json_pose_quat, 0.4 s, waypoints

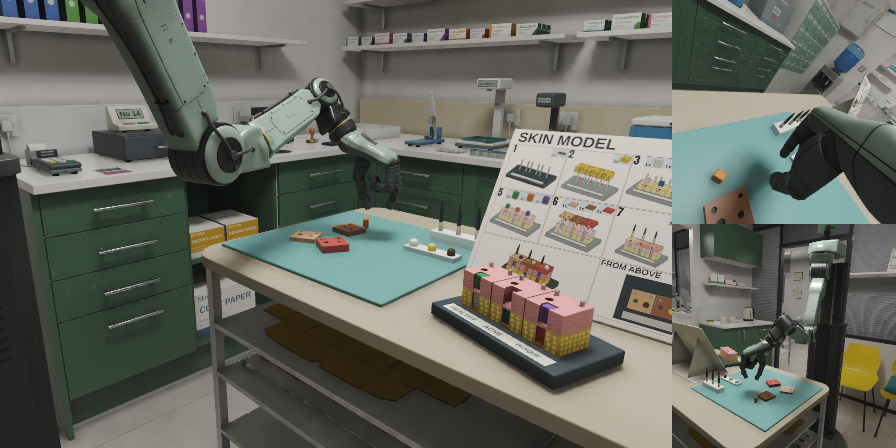R 665 -7 90, 2 -5 -100, 49 -87 6, 15, tips 20 32 149, 20 80 150, 8 52 89, -13 48 80. Base. Camera -218 -681 347, 71 65 -27, 67 -74 1
{"arm": {"position": [0.665, -0.007, 0.090], "rotation": [0.029, 0.967, 0.253, 0.005], "gripper": 0.015, "thumb": [0.020, 0.032, 0.149], "index": [0.020, 0.080, 0.150], "middle": [0.008, 0.052, 0.089], "ring": [-0.013, 0.048, 0.080]}, "base": [0.000, 0.000, 0.000]}

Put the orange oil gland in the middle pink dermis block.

{"arm": {"position": [0.704, 0.056, 0.064], "rotation": [0.024, 0.979, 0.204, 0.005], "index": [0.021, 0.079, 0.150], "ring": [-0.013, 0.049, 0.080]}}
